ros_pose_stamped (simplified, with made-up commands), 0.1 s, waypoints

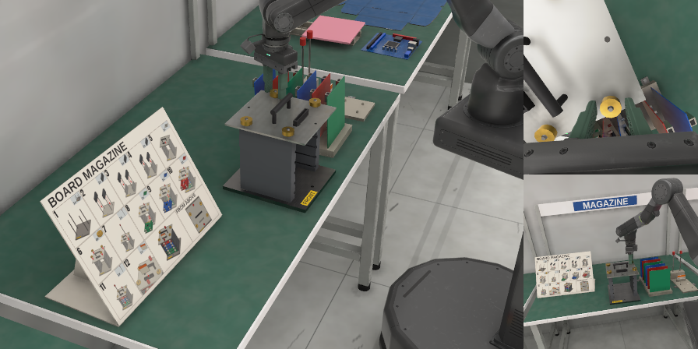R 485 401 1015, 0 0 -100, 99 -12 0, 39. Base. Camera -606 1736 1906, 54 -63 -55, -76 -65 0
pose: {position: {x: 0.4849, y: 0.4009, z: 1.0152}, orientation: {x: 0.749, y: 0.663, z: 0.000, w: 0.000}}
gripper: {position: 0.0392}
base: {forward: 0.0000, left: 0.0000, turn_left: 0.000}

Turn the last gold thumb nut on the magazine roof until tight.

pose: {position: {x: 0.4855, y: 0.4009, z: 1.0191}, orientation: {x: 0.748, y: 0.664, z: 0.001, w: 0.001}}
gripper: {position: 0.0420}
base: {forward: 0.0002, left: 0.0003, turn_left: 0.000}
